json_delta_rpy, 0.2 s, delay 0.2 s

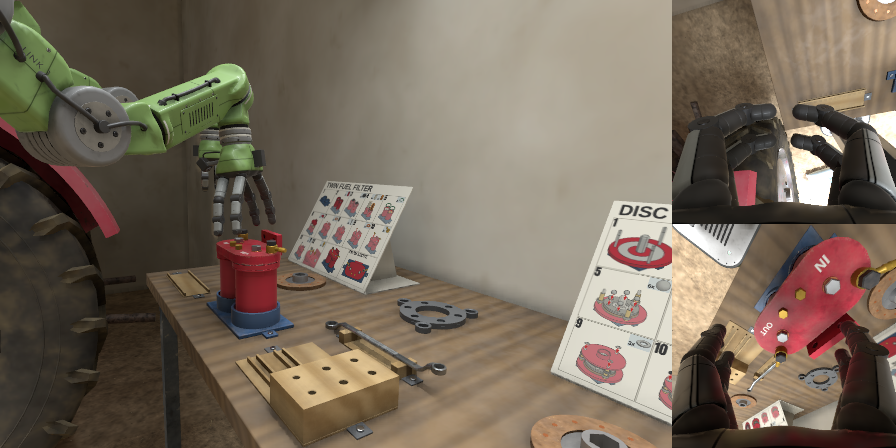R 468 2 1001, 9 -11 -99, 75 66 0, 126, tips 19 -73 147, 18 72 147, -18 72 147, -18 -72 147. L 529 458 1032, 0 0 -100, -24 -97 0, 15, tips 19 15 131, 18 -16 131, -18 -15 131, -18 16 131. Base. Camera 195 -734 1109, 54 83 -14, 84 -54 2

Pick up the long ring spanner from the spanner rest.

{"right": {"position": {"x": 5.8, "y": -10.6, "z": 17.9}, "rotation": {"roll": 0.4, "pitch": 0.2, "yaw": -2.0}, "thumb": {"thumb_x": -0.1, "thumb_y": 2.8, "thumb_z": 0.7}}}
